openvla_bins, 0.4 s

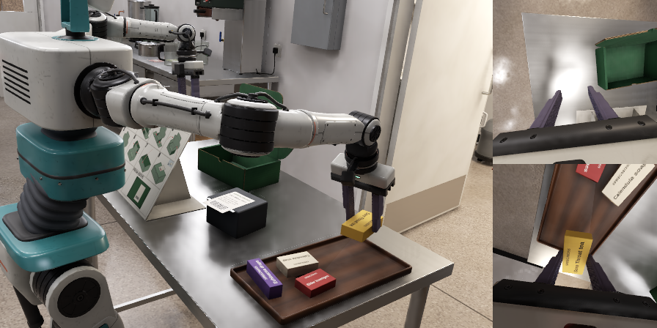R 273 133 1072, 17 79 59, -78 -26 57, 54. L -202 -199 1639, 3 97 25, 68 16 -72, 62. Base. Camera 573, 7 -94 -34

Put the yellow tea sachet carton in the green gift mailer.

81 95 193 131 76 110 104 128 128 128 128 128 128 124 128 128 128
